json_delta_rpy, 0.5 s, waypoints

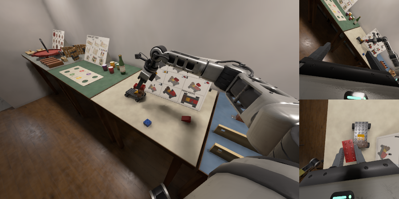R 582 -203 142, 34 35 -87, 71 -70 0, 31. L 333 411 372, 72 -54 -44, -38 -83 40, 110. Base. Head -26 40. Camera 116 -38 453, 68 -34 -65, -44 -90 0

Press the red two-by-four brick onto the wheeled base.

{"right": {"position": {"x": 90.3, "y": 14.7, "z": -50.6}, "rotation": {"roll": -0.2, "pitch": -0.3, "yaw": -13.0}, "grip": 0.01}, "left": {"position": {"x": 0.1, "y": 0.0, "z": -0.1}}, "head": {"pan": 0.1, "tilt": 0.0}}
